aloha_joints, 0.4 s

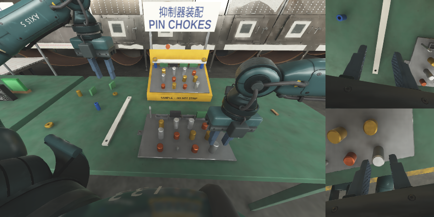R joints 117 26 -104 115 -68 79 63, 355 -52 921, 0 0 -100, 36 -93 0, 32. L joints 133 72 -102 104 -74 111 49, 386 382 1051, 8 3 -100, 26 -96 -1, 43. Torso joints 280. Base. Head 23 40. Camera 108 33 1217, 71 30 -64, 39 -92 0
[2.314, 1.251, -1.783, 1.818, -1.286, 1.941, 0.857, 0.39, 2.039, 0.446, -1.811, 2.009, -1.191, 1.372, 1.108, 0.29, 0.280, 0.000, 0.000, 0.000, 0.398, 0.699]

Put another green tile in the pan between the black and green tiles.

[2.193, 1.308, -1.806, 1.643, -1.518, 1.714, 0.534, 0.30, 2.167, 0.651, -1.771, 2.052, -1.075, 1.511, 1.130, 0.45, 0.279, 0.000, 0.000, 0.000, 0.397, 0.699]
